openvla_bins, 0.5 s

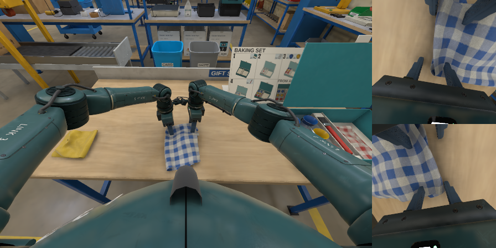R 29 11 696, -9 74 66, -12 -67 74, 49. L -75 21 693, 10 69 72, 15 70 -70, 51. Base. Head 0 49. Camera 549, 0 -66 -75

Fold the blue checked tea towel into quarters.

128 132 126 125 128 127 93 129 131 126 127 128 128 95 128 128 128 128 128
